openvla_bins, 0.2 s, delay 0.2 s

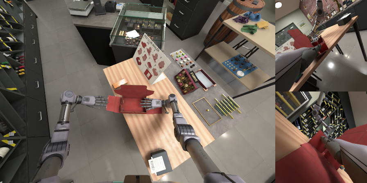R 95 141 881, -64 22 73, -77 -20 -61, 29, tips 55 104 75, 30 143 97, 5 153 102, -20 145 97, -44 121 86. L -350 123 789, 18 40 90, -98 14 14, 28, tips 55 -104 74, 30 -141 100, 5 -153 102, -20 -145 98, -44 -122 85. Base. Head 0 66. Camera 1729, 0 -41 -91

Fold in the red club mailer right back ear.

128 128 128 128 128 128 71 128 128 128 128 129 128 128 128 128 128 128 128 128 128 128 132 140 144 129 124 116 76 128 128 128 128 128 128 128 128 128 128 128 128 128 128 128 128 128 128 128 128
